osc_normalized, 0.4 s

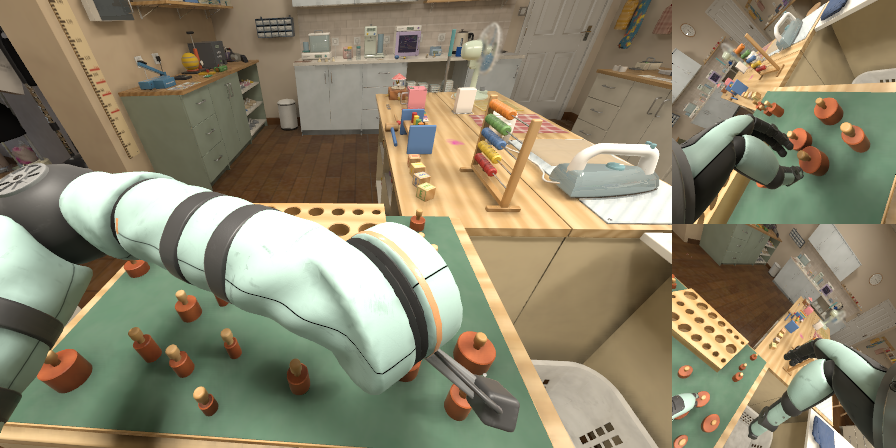R 464 -100 433, 0 0 -100, 100 0 0, 81, tips 13 -10 103, 18 89 104, 3 90 105. L 425 -36 103, -1 1 -100, -94 33 1, 23, tips 13 -21 105, 20 -57 105, 6 -57 105. Base. Head 7 20. Camera 238 11 409, 79 12 -60, 12 -99 -4

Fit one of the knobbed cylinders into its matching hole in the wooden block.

[0.000, -0.001, 0.000, 0.000, 0.000, 0.000, -1.00, 0.000, 0.000, 0.000, 0.000, 0.000, 0.000, 0.000, 0.000, 0.000, 0.085, -0.060, -0.079, -0.004, -0.005, -0.098, 0.42, 0.000, 0.000, 0.000, 0.000, 0.000, 0.000, 0.000, 0.000, 0.000, 0.000, 0.000, 0.000, 0.000, 0.000]
